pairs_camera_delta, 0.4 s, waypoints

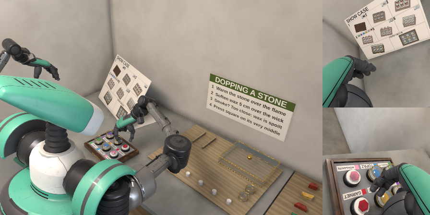R -170 148 1345, -1 84 54, -100 -3 2, 36, tips 15 21 124, 24 72 126, 6 72 125, -10 40 66, -21 39 60. L -520 -114 1305, -1 85 53, -59 42 -69, 96, tips 15 12 123, 21 -106 124, 4 -106 125, -13 -107 122, -28 -104 102. Base. Camera 932, 1 -85 -53

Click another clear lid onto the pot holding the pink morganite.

R: position x=+122 y=+28 z=-60 rotation rx=-0.1 ry=+6.9 rz=+3.9 grip=+13 thumb thumb_x=+0 thumb_y=-6 thumb_z=+0 index index_x=+0 index_y=+7 index_z=+0 middle middle_x=+0 middle_y=+7 middle_z=+0 ring ring_x=+0 ring_y=+0 ring_z=+0 little little_x=+0 little_y=+0 little_z=+0 | L: position x=+0 y=+0 z=+0 | base forward=+0 left=+0 turn_left=+0.0
